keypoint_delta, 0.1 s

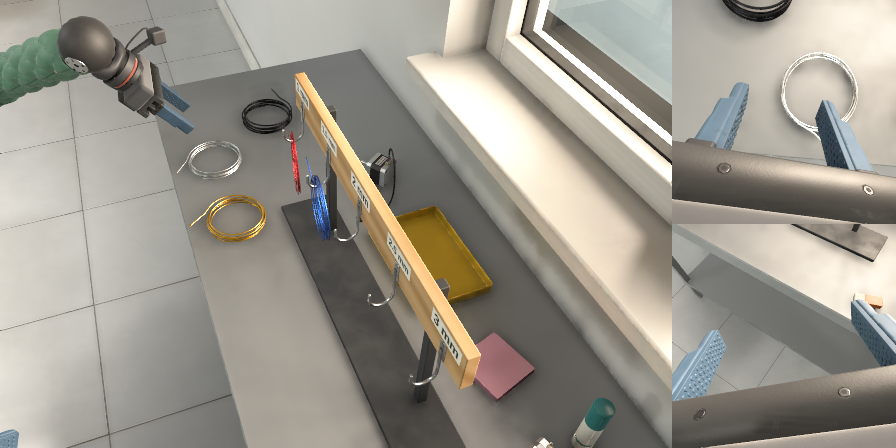R -256 533 220, 47 62 63, 87 -17 -47, 110. L -285 674 939, 59 79 17, 28 1 -96, 60. Base. Camera 755, 0 72 70, 100 0 0

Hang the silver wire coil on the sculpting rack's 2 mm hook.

R500500500 L509511503490499535511500464 B500500500
